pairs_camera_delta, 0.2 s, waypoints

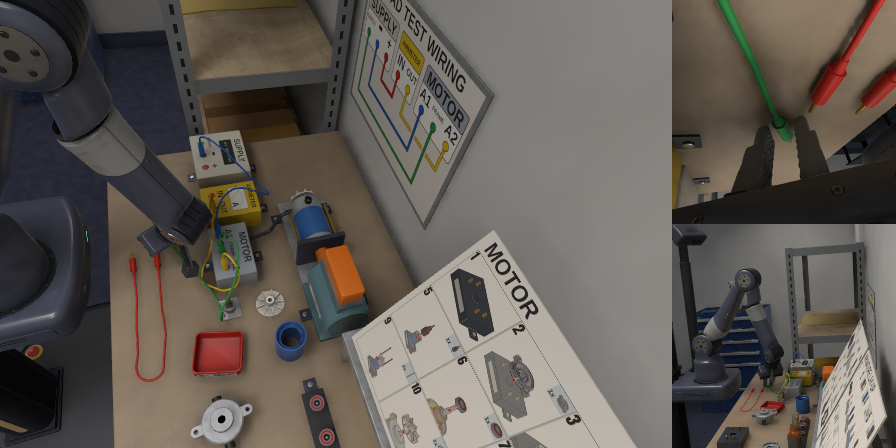R -366 24 858, -52 14 84, -66 56 -50, 22. Base. Camera 765, 12 -58 -80

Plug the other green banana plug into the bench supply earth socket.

position x=+0 y=+2 z=+3 rotation rx=+0.0 ry=+0.1 rz=+0.0 | base forward=+0 left=+0 turn_left=+0.0
